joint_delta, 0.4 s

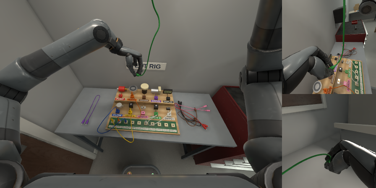R joints 78 47 -9 112 69 -58 1, 526 -27 770, 73 52 -44, 2 62 78, 4, tips 16 35 123, 24 57 125, 6 54 124, -14 43 56. L joints 69 60 -46 112 104 -67 17, 522 20 360, -28 -19 -94, -58 82 1, 6, tips 16 -33 124, 24 -57 125, 6 -56 125, -14 -43 56. Torso joints 752. Base. Head 0 49. Camera 129 0 644, 66 0 -75, 0 -100 0

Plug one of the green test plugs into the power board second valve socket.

R498497500501497507497496t502510497i499493497m500496498r500500500 L498499498500496504501494t501484495i499507497m500509496r500500500 B500500500
